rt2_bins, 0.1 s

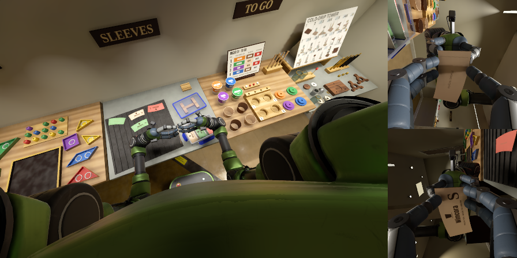R 404 -14 221, 1 100 1, -2 1 -100, 33, tips 0 -25 145, 12 25 146, -12 26 146. L 392 19 221, 0 -100 0, 0 0 100, 42, tips 0 30 145, 12 -29 147, -12 -29 146. Base. Camera 91 -14 866, 40 -9 -91, -23 -97 0

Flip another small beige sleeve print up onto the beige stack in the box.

0 128 125 128 126 127 128 218 128 128 128 128 128 128 128 128 128 128 135 128 129 128 128 167 128 129 128 128 127 128 128 127 128 128 128 128
